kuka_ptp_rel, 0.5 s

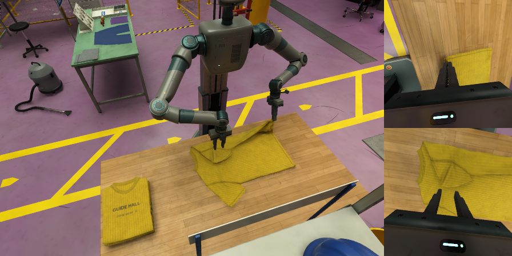R joints 65 42 -90 114 -114 83 -107, 503 -189 178, -1 0 -100, -1 100 0, 41. L joints -3 58 -43 139 -164 80 154, 358 304 125, 37 1 -93, 93 1 37, 3. Torso joints 925. Base. Camera 1207 -524 1248, -64 15 -75, 28 96 -4

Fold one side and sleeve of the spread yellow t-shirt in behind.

L: PTP_REL {A1 2.47, A2 -2.48, A3 -0.23, A4 -1.11, A5 1.01, A6 2.03, A7 -1.34}
L: GRIP(3.4)
SET_base({forward -11.8, left 7.6, turn_left 0.11})
